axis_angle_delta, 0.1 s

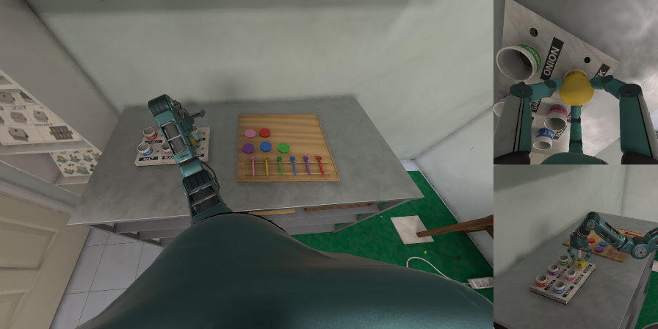R 618 133 77, -4 0 -100, -98 19 4, 50, tips 0 -32 152, 30 17 151, -29 17 151. Base. Camera 98 -15 639, 53 -11 -84, -21 -98 0

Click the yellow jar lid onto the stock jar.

position: 0.0 0.0 -0.4; gripper: 3.5; thumb: 0.0 1.5 -0.5; index: -1.9 -1.1 -0.7; middle: 1.9 -1.1 -0.7
